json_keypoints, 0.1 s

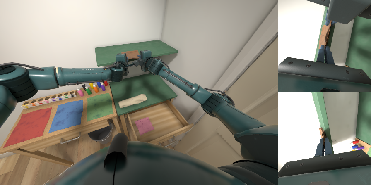R 694 -122 1171, 96 21 -16, -16 -3 -99, 4. L 674 -33 1171, 95 -28 -15, -17 -3 -99, 4. Base. Head -10 45. Camera 109 -14 1438, 70 -12 -71, -17 -98 0
{"right": {"points": [578.4, -146.5, 1190.6, 696.1, -121.1, 1182.8, 692.2, -121.9, 1159.0]}, "left": {"points": [560.0, 0.3, 1189.0, 671.9, -33.2, 1159.0, 675.9, -32.4, 1182.8]}, "base": [0.0, 0.0, 0.000], "head": [-0.175, 0.787]}

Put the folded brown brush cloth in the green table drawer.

{"right": {"points": [575.7, -146.8, 1203.1, 693.2, -121.5, 1192.7, 688.9, -122.4, 1169.5]}, "left": {"points": [557.2, -0.1, 1200.1, 669.0, -33.6, 1170.3, 672.7, -32.9, 1189.9]}, "base": [-0.2, 0.0, 0.000], "head": [-0.176, 0.785]}
